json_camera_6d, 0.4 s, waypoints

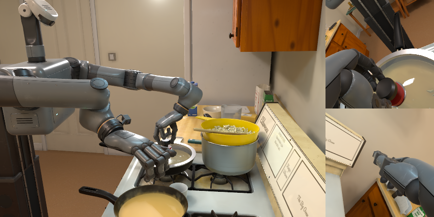R -30 165 671, 33 94 -1, 67 -25 -70, 0, tips 66 95 79, 27 81 104, 6 85 110, -16 79 105. L 14 134 1178, 4 96 28, 98 -10 20, 27, tips 16 -24 124, 26 -72 124, 6 -63 123, -14 -43 56. Base. Camera 1507, -3 -96 -28
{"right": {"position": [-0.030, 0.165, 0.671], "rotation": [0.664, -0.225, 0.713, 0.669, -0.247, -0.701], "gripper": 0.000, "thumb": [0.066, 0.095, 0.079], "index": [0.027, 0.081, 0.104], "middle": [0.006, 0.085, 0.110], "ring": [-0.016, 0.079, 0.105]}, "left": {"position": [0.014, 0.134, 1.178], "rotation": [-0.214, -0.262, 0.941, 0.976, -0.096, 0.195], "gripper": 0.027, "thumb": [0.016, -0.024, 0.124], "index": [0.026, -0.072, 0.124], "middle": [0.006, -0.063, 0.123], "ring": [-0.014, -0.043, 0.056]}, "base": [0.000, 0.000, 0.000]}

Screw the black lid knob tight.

{"right": {"position": [-0.029, 0.164, 0.672], "rotation": [0.662, -0.218, 0.717, 0.673, -0.250, -0.697], "gripper": 0.000, "thumb": [0.066, 0.095, 0.079], "index": [0.027, 0.081, 0.104], "middle": [0.006, 0.085, 0.110], "ring": [-0.016, 0.079, 0.105]}, "left": {"position": [0.014, 0.131, 1.177], "rotation": [-0.213, -0.258, 0.942, 0.976, -0.092, 0.196], "gripper": 0.032, "thumb": [0.016, -0.022, 0.124], "index": [0.026, -0.075, 0.125], "middle": [0.006, -0.065, 0.123], "ring": [-0.013, -0.043, 0.056]}, "base": [-0.001, 0.000, 0.000]}
